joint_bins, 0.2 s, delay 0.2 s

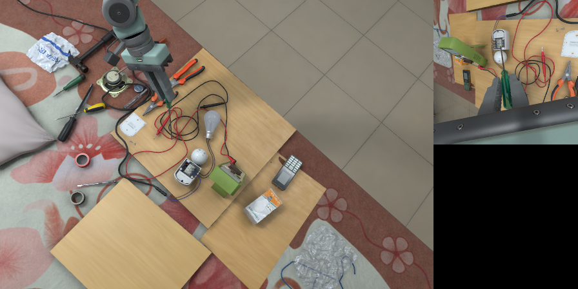R joints 25 1 10 21 47 -34 128, 381 -52 229, -6 53 -84, 43 -75 -50, 17. Torso joints 454. Base. Camera 601 297 1013, -29 -19 -94, -77 62 11

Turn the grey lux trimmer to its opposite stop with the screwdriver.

139 129 123 126 116 126 159 3 128 128 128 128
